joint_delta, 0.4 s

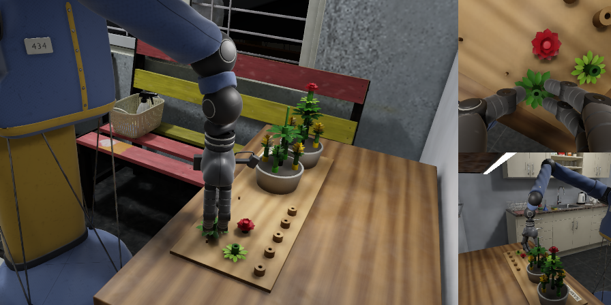R joints 119 11 -130 100 -52 22 -141, 768 6 40, 0 0 -100, 73 -68 0, 25, tips 0 -24 176, 15 23 178, -15 23 178. Torso joints 588. Base. Camera 1231 -528 571, -56 69 -46, 75 66 8

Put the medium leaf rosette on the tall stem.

R500500500500500500500483t500509500i500491500m500490500 B500500500
